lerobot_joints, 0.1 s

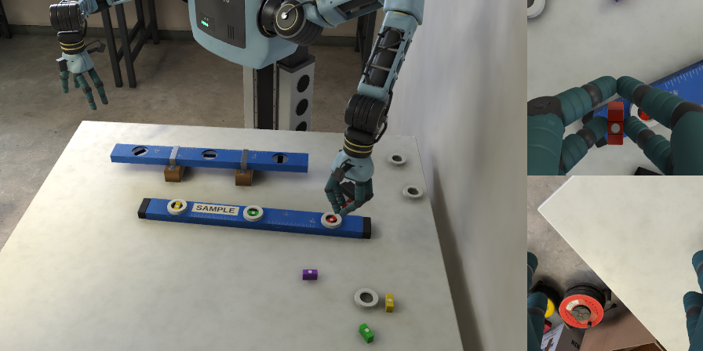R joints 56 57 -55 117 -104 103 140, 422 -229 158, 0 0 -100, -6 100 0, 112, tips 19 -66 131, 19 66 131, -19 66 131, -19 -66 131. L joints 32 133 -74 121 112 -34 86, 248 546 126, 20 4 -98, 20 -98 0, 0, tips 19 8 130, 19 -6 131, -19 -12 131, -19 13 131. Torso joints 640. Base. Camera 990 1037 929, -55 -55 -63, -71 71 0
{"right_j1.pos": 55.9, "right_j2.pos": 56.6, "right_j3.pos": -55.1, "right_j4.pos": 117.2, "right_j5.pos": -104.1, "right_j6.pos": 102.7, "right_j7.pos": 139.8, "right_grip.pos": 100, "right_thumb_x.pos": 18.6, "right_thumb_y.pos": -65.9, "right_thumb_z.pos": 131.2, "right_index_x.pos": 18.6, "right_index_y.pos": 65.7, "right_index_z.pos": 131.2, "right_middle_x.pos": -18.6, "right_middle_y.pos": 65.7, "right_middle_z.pos": 131.2, "right_ring_x.pos": -18.6, "right_ring_y.pos": -65.7, "right_ring_z.pos": 131.2, "left_j1.pos": 31.9, "left_j2.pos": 132.9, "left_j3.pos": -74.4, "left_j4.pos": 121.5, "left_j5.pos": 111.8, "left_j6.pos": -34.1, "left_j7.pos": 86.3, "left_grip.pos": 0, "left_thumb_x.pos": 18.6, "left_thumb_y.pos": 7.5, "left_thumb_z.pos": 130.4, "left_index_x.pos": 18.6, "left_index_y.pos": -5.5, "left_index_z.pos": 130.6, "left_middle_x.pos": -18.6, "left_middle_y.pos": -12.3, "left_middle_z.pos": 131.2, "left_ring_x.pos": -18.6, "left_ring_y.pos": 13.4, "left_ring_z.pos": 131.0, "t1.pos": 639.9, "forward.pos": 0.0, "left.pos": 0.0, "turn_left.pos": 0.0}

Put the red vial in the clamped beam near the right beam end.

{"right_j1.pos": 55.9, "right_j2.pos": 56.6, "right_j3.pos": -55.1, "right_j4.pos": 117.2, "right_j5.pos": -104.1, "right_j6.pos": 102.7, "right_j7.pos": 139.7, "right_grip.pos": 100, "right_thumb_x.pos": 18.6, "right_thumb_y.pos": -65.8, "right_thumb_z.pos": 131.2, "right_index_x.pos": 18.6, "right_index_y.pos": 65.7, "right_index_z.pos": 131.2, "right_middle_x.pos": -18.6, "right_middle_y.pos": 65.7, "right_middle_z.pos": 131.2, "right_ring_x.pos": -18.6, "right_ring_y.pos": -65.7, "right_ring_z.pos": 131.2, "left_j1.pos": 31.7, "left_j2.pos": 132.8, "left_j3.pos": -73.5, "left_j4.pos": 122.7, "left_j5.pos": 111.0, "left_j6.pos": -34.3, "left_j7.pos": 85.7, "left_grip.pos": 0, "left_thumb_x.pos": 18.6, "left_thumb_y.pos": 5.6, "left_thumb_z.pos": 130.0, "left_index_x.pos": 18.6, "left_index_y.pos": -1.8, "left_index_z.pos": 129.2, "left_middle_x.pos": -18.6, "left_middle_y.pos": -6.9, "left_middle_z.pos": 129.4, "left_ring_x.pos": -18.6, "left_ring_y.pos": 8.1, "left_ring_z.pos": 129.2, "t1.pos": 639.9, "forward.pos": -0.1, "left.pos": -0.3, "turn_left.pos": 0.0}
